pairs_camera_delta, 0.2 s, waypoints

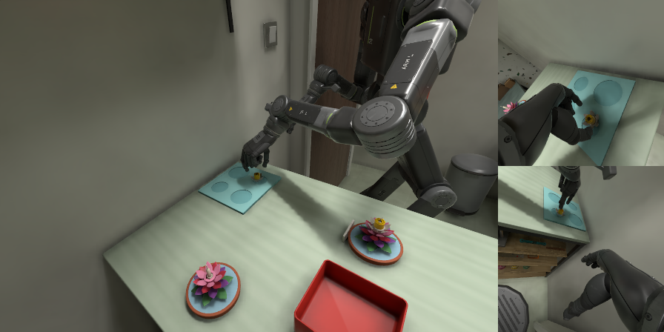R 226 -163 972, 9 84 53, -95 23 -20, 96, tips 15 -12 123, 21 106 124, 4 106 125, -13 107 122, -28 104 102. L 24 1 800, 7 80 59, 95 -23 20, 31, tips 15 -15 124, 15 -79 125, 6 -43 74, -10 -40 66, -21 -39 59. Base. Camera 492, -10 -84 -53

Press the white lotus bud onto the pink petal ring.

R: position x=+0 y=+0 z=+0 | L: position x=+0 y=+1 z=+0 rotation rx=+0.1 ry=+0.0 rz=+0.0 grip=+1 thumb thumb_x=+0 thumb_y=+0 thumb_z=+0 index index_x=+0 index_y=-1 index_z=+0 middle middle_x=+0 middle_y=+0 middle_z=+0 ring ring_x=+0 ring_y=+0 ring_z=+0 little little_x=+1 little_y=+0 little_z=+0 | base forward=+0 left=+0 turn_left=+0.0
